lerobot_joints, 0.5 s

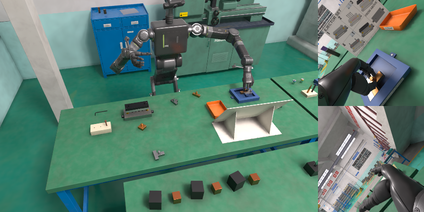R joints 28 49 2 119 -131 36 -78, 522 -279 477, 56 82 13, 81 -57 11, 96, tips 15 -12 123, 21 106 124, 4 106 125, -13 107 122, -28 104 102. L joints 37 79 -55 84 90 -34 -19, 459 520 52, 4 8 -100, -96 28 -2, 13, tips 16 -32 124, 24 -60 125, 6 -61 126, -9 -40 61, -21 -38 54. Torso joints 368. Base. Camera 1675 -439 1081, -74 15 -65, 21 98 -2
{"right_j1.pos": 27.9, "right_j2.pos": 48.5, "right_j3.pos": 1.9, "right_j4.pos": 118.7, "right_j5.pos": -130.9, "right_j6.pos": 36.2, "right_j7.pos": -77.9, "right_grip.pos": 100, "right_thumb_x.pos": 14.9, "right_thumb_y.pos": -12.0, "right_thumb_z.pos": 123.1, "right_index_x.pos": 21.1, "right_index_y.pos": 105.7, "right_index_z.pos": 124.2, "right_middle_x.pos": 3.9, "right_middle_y.pos": 106.3, "right_middle_z.pos": 125.3, "right_ring_x.pos": -12.6, "right_ring_y.pos": 106.7, "right_ring_z.pos": 121.6, "right_little_x.pos": -28.1, "right_little_y.pos": 104.4, "right_little_z.pos": 102.2, "left_j1.pos": 37.0, "left_j2.pos": 79.0, "left_j3.pos": -54.8, "left_j4.pos": 83.9, "left_j5.pos": 89.6, "left_j6.pos": -33.9, "left_j7.pos": -19.3, "left_grip.pos": 14, "left_thumb_x.pos": 15.7, "left_thumb_y.pos": -32.4, "left_thumb_z.pos": 123.6, "left_index_x.pos": 24.0, "left_index_y.pos": -59.7, "left_index_z.pos": 125.4, "left_middle_x.pos": 5.6, "left_middle_y.pos": -61.3, "left_middle_z.pos": 126.0, "left_ring_x.pos": -9.5, "left_ring_y.pos": -40.0, "left_ring_z.pos": 60.7, "left_little_x.pos": -20.5, "left_little_y.pos": -38.0, "left_little_z.pos": 54.5, "t1.pos": 367.8, "forward.pos": 0.0, "left.pos": 0.0, "turn_left.pos": 0.0}

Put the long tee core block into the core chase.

{"right_j1.pos": 27.8, "right_j2.pos": 48.5, "right_j3.pos": 2.0, "right_j4.pos": 118.7, "right_j5.pos": -130.9, "right_j6.pos": 36.2, "right_j7.pos": -77.9, "right_grip.pos": 100, "right_thumb_x.pos": 14.9, "right_thumb_y.pos": -12.0, "right_thumb_z.pos": 123.1, "right_index_x.pos": 21.1, "right_index_y.pos": 105.6, "right_index_z.pos": 124.3, "right_middle_x.pos": 3.9, "right_middle_y.pos": 106.3, "right_middle_z.pos": 125.3, "right_ring_x.pos": -12.6, "right_ring_y.pos": 106.7, "right_ring_z.pos": 121.6, "right_little_x.pos": -28.1, "right_little_y.pos": 104.3, "right_little_z.pos": 102.2, "left_j1.pos": 37.0, "left_j2.pos": 82.2, "left_j3.pos": -54.2, "left_j4.pos": 88.3, "left_j5.pos": 87.6, "left_j6.pos": -32.6, "left_j7.pos": -14.8, "left_grip.pos": 29, "left_thumb_x.pos": 15.2, "left_thumb_y.pos": -25.6, "left_thumb_z.pos": 124.1, "left_index_x.pos": 24.0, "left_index_y.pos": -68.1, "left_index_z.pos": 125.4, "left_middle_x.pos": 5.6, "left_middle_y.pos": -67.8, "left_middle_z.pos": 125.0, "left_ring_x.pos": -9.4, "left_ring_y.pos": -40.0, "left_ring_z.pos": 64.0, "left_little_x.pos": -20.7, "left_little_y.pos": -38.0, "left_little_z.pos": 56.9, "t1.pos": 367.8, "forward.pos": 0.0, "left.pos": -0.2, "turn_left.pos": 0.0}
